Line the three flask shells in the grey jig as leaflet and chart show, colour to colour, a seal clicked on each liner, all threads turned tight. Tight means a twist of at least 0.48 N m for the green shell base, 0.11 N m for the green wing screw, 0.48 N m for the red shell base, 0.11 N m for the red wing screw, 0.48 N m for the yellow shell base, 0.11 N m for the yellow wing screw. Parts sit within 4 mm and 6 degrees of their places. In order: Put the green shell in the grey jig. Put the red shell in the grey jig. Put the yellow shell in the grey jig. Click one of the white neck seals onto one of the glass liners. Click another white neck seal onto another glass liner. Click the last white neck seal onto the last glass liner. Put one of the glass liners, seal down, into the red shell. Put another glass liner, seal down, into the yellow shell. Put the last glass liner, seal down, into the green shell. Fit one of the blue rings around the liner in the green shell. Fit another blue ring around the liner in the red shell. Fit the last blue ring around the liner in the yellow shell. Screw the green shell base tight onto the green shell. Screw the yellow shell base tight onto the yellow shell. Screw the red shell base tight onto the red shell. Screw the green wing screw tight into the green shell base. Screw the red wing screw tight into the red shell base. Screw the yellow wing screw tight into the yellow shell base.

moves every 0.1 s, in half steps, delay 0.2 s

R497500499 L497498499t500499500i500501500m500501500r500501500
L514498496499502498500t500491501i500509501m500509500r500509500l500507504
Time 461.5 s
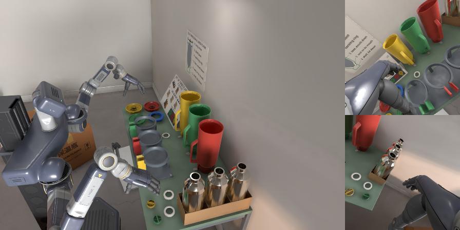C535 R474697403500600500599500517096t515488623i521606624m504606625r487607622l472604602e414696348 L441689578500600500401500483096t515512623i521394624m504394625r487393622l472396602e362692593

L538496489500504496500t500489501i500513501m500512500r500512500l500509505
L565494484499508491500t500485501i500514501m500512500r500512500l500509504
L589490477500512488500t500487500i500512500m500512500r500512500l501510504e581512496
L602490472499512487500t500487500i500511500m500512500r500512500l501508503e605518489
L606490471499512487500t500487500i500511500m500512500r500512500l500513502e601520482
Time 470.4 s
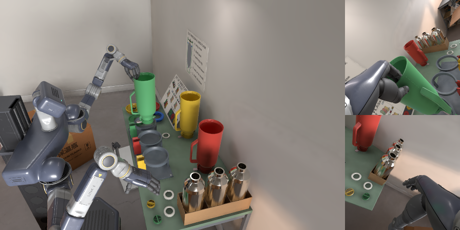C535 R474697403500600500599500517096t515488623i521606624m504606625r487607622l472604602e414696348 L439675602528595485417531546000t517462623i521448625m505453623r488453622l473449609e370694594

hold
hold
hold
hold
L500498496t494464480
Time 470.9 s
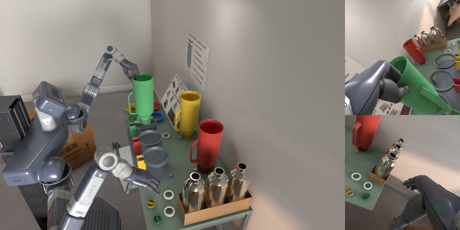C535 R474697403500600500599500517096t515488623i521606624m504606625r487607622l472604602e414696348 L437676603526595485417530546000t517462623i521448625m504453623r488453622l473449609e368694594

hold
hold
hold
L497504490503490501500
L497514483507480503500
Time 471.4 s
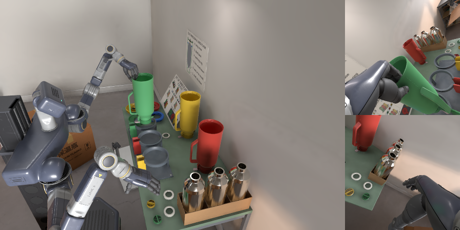C535 R474697403500600500599500517096t515488623i521606624m504606625r487607622l472604602e414696348 L437677603526595485417530546000t517462623i521448625m504453623r488453622l473449609e368694594

L497538488504484502500
L497564495
L498580501e479568501
L500582500e479568496
L497576499e484566493
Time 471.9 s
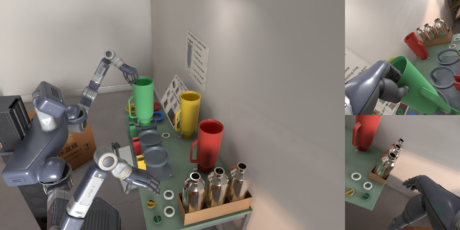C535 R474697402500600500599500517096t515488623i521606624m504606625r487607622l472604602e414696348 L437685601525596490412527539000t517462623i521448625m504453623r488453622l473449609e363703594

L496566498e486554492
L496550498
L499532498
L499516498
hold
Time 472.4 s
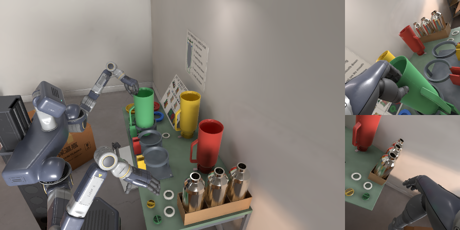C535 R474697403500600500599500517096t515488623i521606624m504606625r487607622l472604602e414696348 L437705601526596490412527539000t517462623i521448625m504453623r487453622l473448609e358719593

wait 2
Lt496481493i499512495m501504498l500502500
Lt500501500i500501500m500501500l500500501
Lt500501500i500498500m500498500r500498500l500498500
Lt500502500i501497500m499497500r500497500l498496500
L499502498500500500500t499503500i500496500m500496500r500495500l501498499
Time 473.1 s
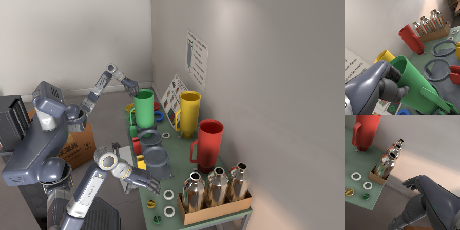C535 R474697403500600500599500517096t515488623i521606624m504606625r487607622l472604602e414696348 L437707601526596490412528539000t517464624i520447626m504452623r488453622l473448610e358721592

Lt498508500i500490500m500488501r501493499l499489500
Lt498511500i500486499m500485501r500483500l500487500
L497498499t498506500i500491499m500487501
Lt499501501m500493501r500490500l500493500
Li500501501r500496500
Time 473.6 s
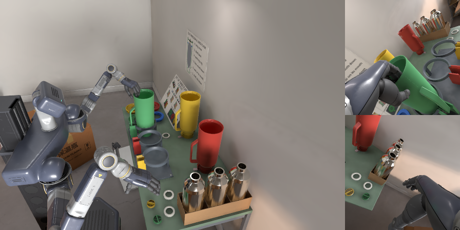C535 R474697403500600500599500517096t515488623i521606624m504606625r487607622l472604602e414696348 L437708601526596490412527539022t516473624i520434625m504438624r488440622l472435610e358721592

L498480501t500503501i501497501m500495501r500494500l500494500
L500448500t500504500
L506428494
L518428483m500498500e524440509
L541440466e534450506
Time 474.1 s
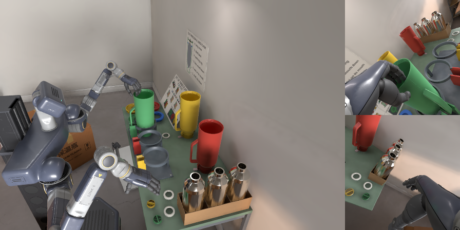C535 R474697403500600500599500517096t515488623i521606624m504606625r487607622l472604602e414696348 L438701601526596490412527539031t515476625i521430626m504430625r488429622l472427610e359717593

L568454450500502500500e550458503
L587466439e564464499
L595474432497502499500e569472494
L595480429e568478490
L594486428498500497500e569478487
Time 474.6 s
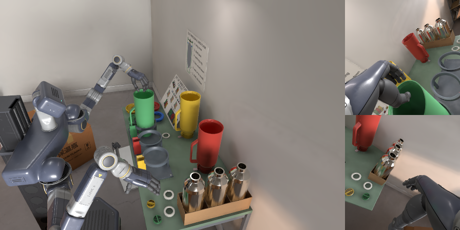C535 R474697403500600500599500517096t515488623i521606624m504606625r487607622l472604602e414696348 L454687589525596489412527540032t515477624i521430626m504429625r488428622l472427610e371704594

L596490427
L595490425498500497500
L593492426498500497500
L592494424500500496500e571482467
L591494422499500494500e565482464
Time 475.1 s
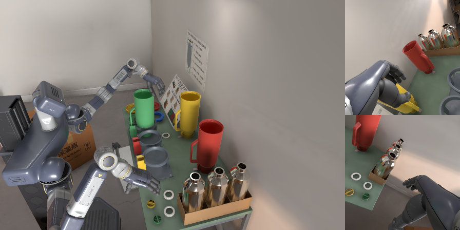C535 R474697403500600500599500517096t515488623i521606624m504606625r487607622l472604602e414696348 L481684569526596487413529540033t515477624i521430626m504429625r488428622l472427610e390698590

L591496422e569480456
L591498422498498497500e568482450
L590500421499496494500
L588502422
L587502420499496494500
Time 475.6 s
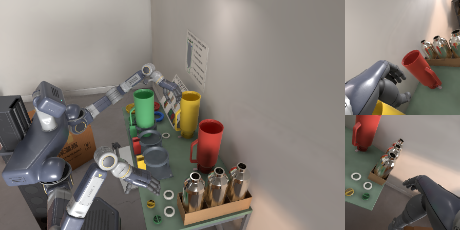C535 R474697402500600500599500517096t515488623i521606624m504606625r487607622l472604602e414696348 L507683547529595486414532539033t515477624i521430626m504429625r488428622l472427610e410692578

L587506420499496494500
L585512419499496494500
L579522422500494493500e549490422
L573536431
L558546449501496497500
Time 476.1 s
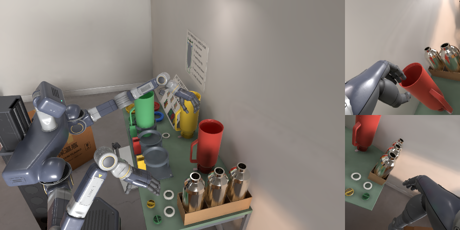C535 R474697402500600500599500517096t515488623i521606624m504606625r487607622l472604602e414696348 L531686524533593485414536536033t515477624i521430626m504429625r488428622l472427610e427688558

L539554472501496502500
L522544489
L506520499500500500500
hold
hold
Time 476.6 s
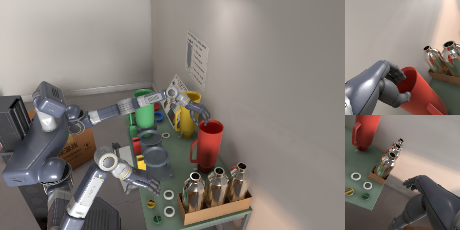C535 R474697402500600500599500517096t515488623i521606624m504606625r487607622l472604602e414696348 L543697514533594487413535534033t515477624i521430626m504429625r488428622l472427610e434690543

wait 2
L497500502
L496500505
hold
L497500502
hold
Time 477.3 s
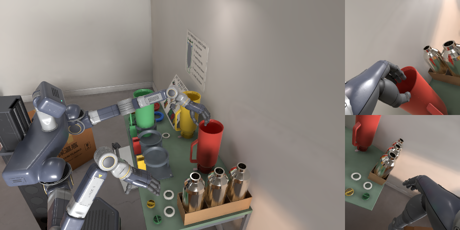C535 R474697402500600500599500517096t515488623i521606624m504606625r487607622l472604602e414696348 L543697515533593487413536534033t515477624i521430626m504429625r488428622l472427610e434690544

hold
L486520504
L476542507499502498500
L482554509
L495550503
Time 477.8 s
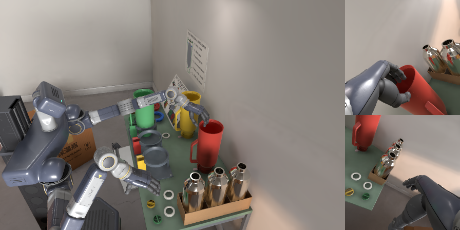C535 R474697402500600500599500517096t515488623i521606624m504606625r487607622l472604602e414696348 L542701515533593487413536534033t515477624i521430626m504429625r488428622l472427610e434692546

L499530498
hold
hold
L497498502t500495500i500506500m500504500r500505500l500504500
Li500507500m500505500l500505500
Lt500495500i500507500m500505500r500505500
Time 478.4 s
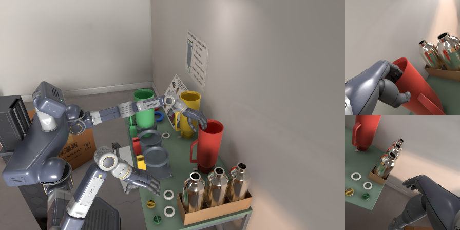C535 R474697402500600500599500517096t515488623i521606624m504606625r487607622l472604602e414696348 L541709515534593487414536535033t515477624i521430626m504429625r488428622l472427610e432700552

Lt500496500i500507499m500505500r500505500l500505500
Lt500496500i500507499m500505500r500505500l500506500
Lt500496500i500506500m500505500r500505500l500506500
Lt500496500i500505500m500505500r500506500l500506500
Lt500496500i500505500m500505500r500505500l500506500
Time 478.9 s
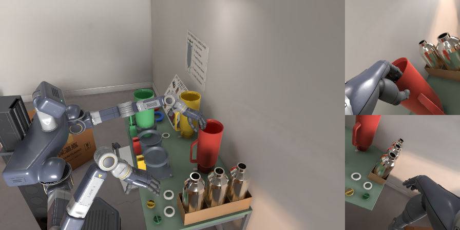C535 R474697402500600500599500517096t515488623i521606624m504606625r487607622l472604602e414696348 L541709515534593487414536535017t515470624i521440625m504437625r488436622l472434610e432700552

Lt500496500i500506500m500505500r500506500l500506500
Lt500495500m500506500r500506500l500506500
Lt499500500i499500499m500506500r500506500l500505500
Lt500497499i499503499m500501500r500506500l500505500
Lt502481493i499511496m501503498r500506500l501502499
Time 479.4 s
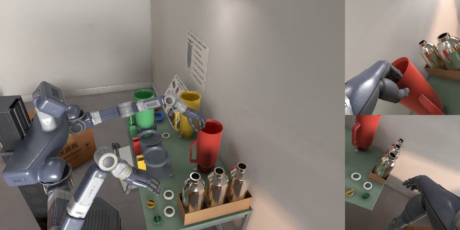C535 R474697402500600500599500517096t515488623i521606624m504606625r487607622l472604602e414696348 L541709515534593487414536535006t515466625i522446627m504444626r488445622l472443610e432700552

Lt504467485i498520492m501506496l501502499
L498500501500500500500l500502499
Ll499502499
Lt502469486r501506497
L496496500
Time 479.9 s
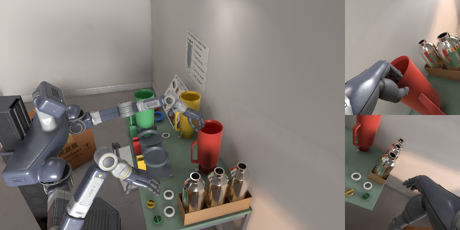C535 R474697402500600500599500517096t515488623i521606624m504606625r487607622l472604602e414696348 L541709516533593487413536535000t517464624i523449626m505451623r487451623l473446609e432700552

hold
hold
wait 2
L498496501
hold
hold
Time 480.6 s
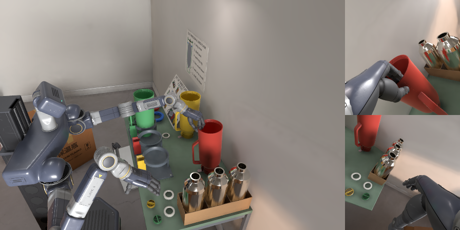C535 R474697402500600500599500517096t515488623i521606624m504606625r487607622l472604602e414696348 L541709515533593487413536535000t517463624i523449626m505452623r487452622l474447609e432700552

hold
L497468502e502478492
L492440507t500470486r501506497l498501500e501458490
L471430517499502498500t501468484i496519491m500503498
L448434531t501464481i496521490m500504498r502507496
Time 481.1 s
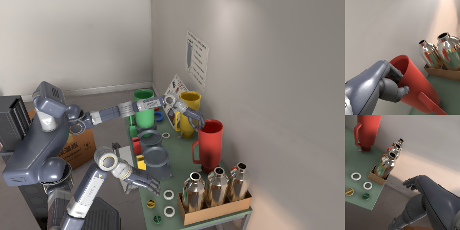C535 R474697402500600500599500517096t515488623i521606624m504606625r487607622l472604602e414696348 L541707515533593487413536535000t517464624i523449626m505452623r487452622l474447609e433698551

L431438541500502500500t503461478i496523488m500505497l498501500
L421442543t503460477i498524487l499501500
L413448542i498525487m501505497l499501500
L411452542l500502500e448492561
L411456542e442490558
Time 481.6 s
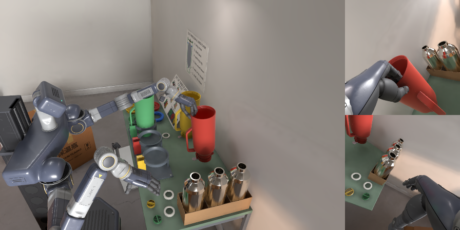C535 R474697402500600500599500517096t515488623i521606624m504606625r487607622l472604602e414696348 L527690523533593486414536536000t516462624i521449626m504452622r488453621l472447609e426692562

L408458541499500498500
L405460540
L405462540e457512537
L404466538500498500500e466526529
L404472538500496500500e467524527
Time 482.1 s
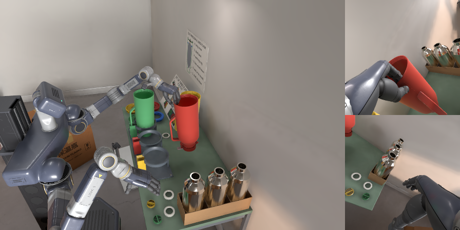C535 R474697402500600500599500517096t515488623i521606624m504606625r487607622l472604602e414696348 L503679535534593486414537536000t517462624i521449626m505452622r488454621l472448609e410690577

L402476540e461518528
L402482540501498502500e450510530
L400490539501496502500e435504532
L399498537502496503500e430508530
L402508535501496506500t501461477l500502499e434514526
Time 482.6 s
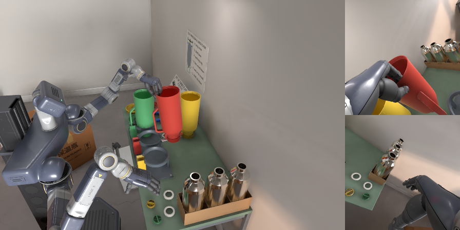C535 R474697402500600500599500517096t515488623i521606624m504606625r487607622l472604602e414696348 L477672546534593488413536534000t517462624i521449626m505452622r488454621l472449609e398695586

L408518534500496507500e438522521
L426522528500496507500e446524516
L447518520500498504500
L471508510
hold
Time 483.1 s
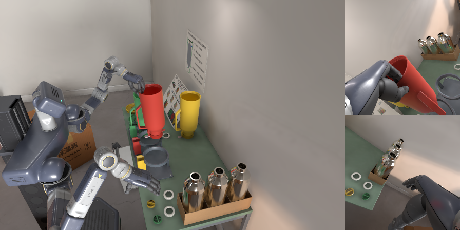C535 R474697403500600500599500517096t515488623i521606624m504606625r487607622l472604602e414696348 L453675555530595490410531530000t517462624i521449626m505452622r488454621l472449609e381700593

L497498499
L497498499500500500500
L497498499500498500500
L500502496500492507500
L505510492498486513500
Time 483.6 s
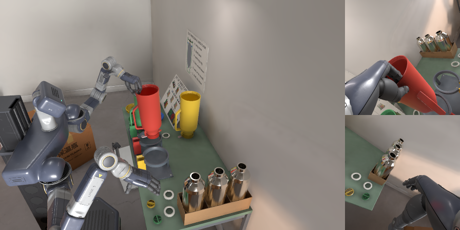C535 R474697403500600500599500517096t515488623i521606624m504606625r487607622l472604602e414696348 L449677556529595490409530530000t517462624i521449626m505452622r488454621l472449609e378701593

L503536493498488508500
L500564496499494503500
L497578499e480562502
L497582499e478566499
L496578500t500461478m499506497r501505498l501501500e481570495
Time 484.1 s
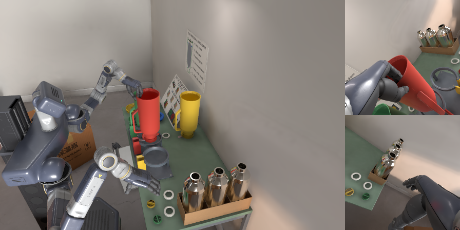C535 R474697402500600500599500517096t515488623i521606624m504606625r487607622l472604602e414696348 L450685555522597492405524522000t517462624i521449626m505452622r488454621l472449609e378704593

L497568499e480562493
L497550499
L497534499
L497516499
hold
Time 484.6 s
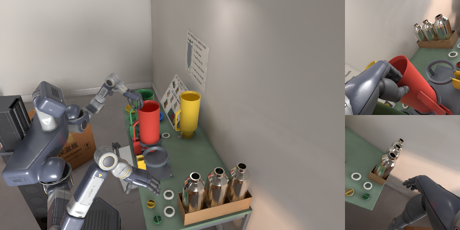C535 R474697403500600500599500517096t515488623i521606624m504606625r487607622l472604602e414696348 L450705555523597491405524522000t516462624i521449626m503453622r488454621l473449609e372721592

hold
L500502500
L500502500500500500500t499470486i498519491m501504498r501504498l499501500
Lt499489496i499507497m501501499r500501499l499500500
Lt500501500i500499500m500499500r500499500l500499500
Lt500502500i500498500m499498500r500498500l500497500
Lt500503500i500497500m499497500r500497500l501498500
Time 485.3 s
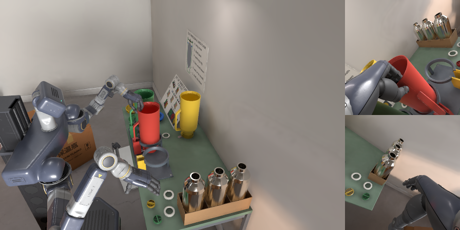C535 R474697402500600500599500517096t515488623i521606624m504606625r487607622l472604602e414696348 L450707555523597492405524522000t516463624i521449626m504453622r488454621l473449609e371723592

L497502499t500503500i500496500m499496500r500495500l500495500
Lt499511500i500484500m500486502r500484500l500485500
Lt499509500i500487499m500486502l499487500
Lt499505500i500491499m501488502r500490500
Lt499500500i500499499r500494500l499496500
